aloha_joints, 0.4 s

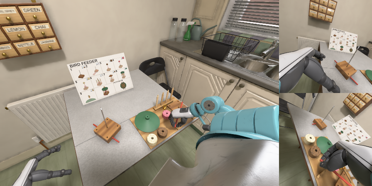R joints -43 29 48 126 72 -64 -36, 244 -449 840, 1 -1 -100, 95 32 0, 3, tips 15 38 124, 21 56 126, 4 57 125. L joints 11 18 -22 117 40 -52 46, 453 32 895, 0 -82 -57, -100 0 0, 96, tips 15 12 123, 21 -106 124, 4 -106 125. Torso joints 305. Base. Head -45 41. Camera 129 -60 1369, 54 -54 -65, -70 -71 0
[0.190, 0.317, -0.384, 2.036, 0.692, -0.906, 0.808, 1.00, 0.015, 0.012, 0.123, 0.021, -0.106, 0.124, 0.004, -0.106, 0.125, -0.747, 0.506, 0.833, 2.195, 1.258, -1.121, -0.635, 0.03, 0.015, 0.038, 0.124, 0.021, 0.056, 0.126, 0.004, 0.057, 0.125, 0.305, 0.000, 0.000, 0.000, -0.782, 0.707]

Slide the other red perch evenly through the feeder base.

[0.190, 0.317, -0.384, 2.036, 0.692, -0.907, 0.808, 1.00, 0.015, 0.012, 0.123, 0.021, -0.106, 0.124, 0.004, -0.106, 0.125, -0.768, 0.603, 0.807, 2.202, 1.415, -1.188, -0.858, 0.00, 0.016, 0.051, 0.120, 0.021, 0.046, 0.122, 0.004, 0.052, 0.123, 0.305, 0.000, 0.000, 0.000, -0.780, 0.708]
